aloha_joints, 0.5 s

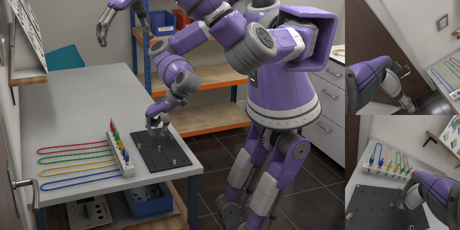R joints 69 25 -89 117 23 -110 115, 385 -46 68, 0 0 -100, 87 -49 1, 7, tips 15 31 124, 15 63 126, 6 44 75, -10 40 66. L joints 110 37 -48 85 63 -108 35, 536 209 497, 0 0 -100, -100 0 0, 96, tips 15 12 123, 21 -106 124, 4 -106 125, -13 -107 122. Torso joints 516. Base. Camera 765 1156 773, -31 -84 -45, -94 35 -1
[1.919, 0.640, -0.842, 1.478, 1.098, -1.888, 0.608, 1.00, 0.015, 0.012, 0.123, 0.021, -0.106, 0.124, 0.004, -0.106, 0.125, -0.013, -0.107, 0.122, 1.205, 0.428, -1.554, 2.049, 0.401, -1.926, 2.000, 0.08, 0.015, 0.031, 0.124, 0.015, 0.063, 0.126, 0.006, 0.044, 0.075, -0.010, 0.040, 0.066, 0.516, 0.000, 0.000, 0.000]

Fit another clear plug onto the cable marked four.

[1.919, 0.640, -0.842, 1.478, 1.098, -1.887, 0.608, 1.00, 0.015, 0.012, 0.123, 0.021, -0.106, 0.124, 0.004, -0.106, 0.125, -0.013, -0.107, 0.122, 1.129, 0.386, -1.583, 1.942, 0.332, -1.880, 2.049, 0.08, 0.015, 0.031, 0.124, 0.015, 0.063, 0.125, 0.006, 0.043, 0.074, -0.010, 0.040, 0.065, 0.516, 0.000, 0.000, 0.000]
